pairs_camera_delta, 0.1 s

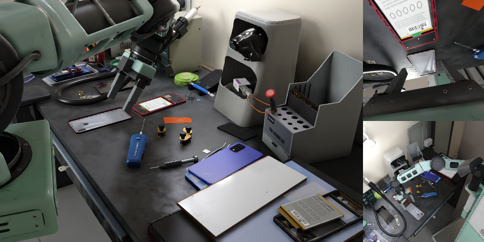R -165 -54 1048, -47 87 12, 54 40 -74, 87. Camera 493, 0 -88 -47

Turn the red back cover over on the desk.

position x=+1 y=+17 z=+10 rotation rx=+0.1 ry=+0.1 rz=+0.0
